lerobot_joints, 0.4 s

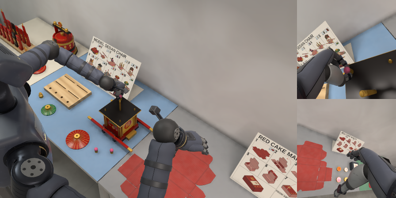R joints 74 59 -46 111 66 -95 40, 540 -300 550, 0 0 -100, 100 0 0, 96, tips 15 -12 123, 21 106 124, 4 106 125, -13 107 122, -28 104 102. L joints 62 53 -94 93 30 -67 100, 563 343 190, 0 0 -100, -79 -61 0, 4, tips 15 -34 124, 17 -62 125, 6 -45 63, -10 -43 56, -22 -42 51. Torso joints 918. Camera 160 -680 1353, 34 59 -73, 89 -45 6
{"right_j1.pos": 74.1, "right_j2.pos": 59.3, "right_j3.pos": -45.7, "right_j4.pos": 110.6, "right_j5.pos": 66.0, "right_j6.pos": -94.5, "right_j7.pos": 40.3, "right_grip.pos": 100, "right_thumb_x.pos": 14.9, "right_thumb_y.pos": -12.0, "right_thumb_z.pos": 123.1, "right_index_x.pos": 21.1, "right_index_y.pos": 105.6, "right_index_z.pos": 124.2, "right_middle_x.pos": 3.9, "right_middle_y.pos": 106.3, "right_middle_z.pos": 125.3, "right_ring_x.pos": -12.5, "right_ring_y.pos": 106.7, "right_ring_z.pos": 121.6, "right_little_x.pos": -28.2, "right_little_y.pos": 104.4, "right_little_z.pos": 102.2, "left_j1.pos": 62.5, "left_j2.pos": 52.9, "left_j3.pos": -93.9, "left_j4.pos": 93.3, "left_j5.pos": 29.9, "left_j6.pos": -66.6, "left_j7.pos": 99.9, "left_grip.pos": 4, "left_thumb_x.pos": 15.1, "left_thumb_y.pos": -34.3, "left_thumb_z.pos": 123.9, "left_index_x.pos": 16.5, "left_index_y.pos": -61.6, "left_index_z.pos": 124.9, "left_middle_x.pos": 6.4, "left_middle_y.pos": -44.9, "left_middle_z.pos": 62.9, "left_ring_x.pos": -10.1, "left_ring_y.pos": -43.2, "left_ring_z.pos": 55.8, "left_little_x.pos": -22.0, "left_little_y.pos": -41.8, "left_little_z.pos": 51.0, "t1.pos": 918.4}

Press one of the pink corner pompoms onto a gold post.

{"right_j1.pos": 74.1, "right_j2.pos": 59.3, "right_j3.pos": -45.7, "right_j4.pos": 110.7, "right_j5.pos": 66.0, "right_j6.pos": -94.6, "right_j7.pos": 40.4, "right_grip.pos": 100, "right_thumb_x.pos": 14.9, "right_thumb_y.pos": -12.0, "right_thumb_z.pos": 123.1, "right_index_x.pos": 21.1, "right_index_y.pos": 105.6, "right_index_z.pos": 124.3, "right_middle_x.pos": 3.9, "right_middle_y.pos": 106.3, "right_middle_z.pos": 125.3, "right_ring_x.pos": -12.6, "right_ring_y.pos": 106.7, "right_ring_z.pos": 121.6, "right_little_x.pos": -28.2, "right_little_y.pos": 104.3, "right_little_z.pos": 102.2, "left_j1.pos": 62.4, "left_j2.pos": 52.9, "left_j3.pos": -93.9, "left_j4.pos": 93.3, "left_j5.pos": 30.0, "left_j6.pos": -66.6, "left_j7.pos": 99.8, "left_grip.pos": 19, "left_thumb_x.pos": 14.4, "left_thumb_y.pos": -21.7, "left_thumb_z.pos": 123.9, "left_index_x.pos": 14.6, "left_index_y.pos": -72.6, "left_index_z.pos": 125.1, "left_middle_x.pos": 6.3, "left_middle_y.pos": -43.9, "left_middle_z.pos": 66.9, "left_ring_x.pos": -10.1, "left_ring_y.pos": -42.2, "left_ring_z.pos": 57.8, "left_little_x.pos": -22.0, "left_little_y.pos": -40.8, "left_little_z.pos": 52.0, "t1.pos": 918.3}
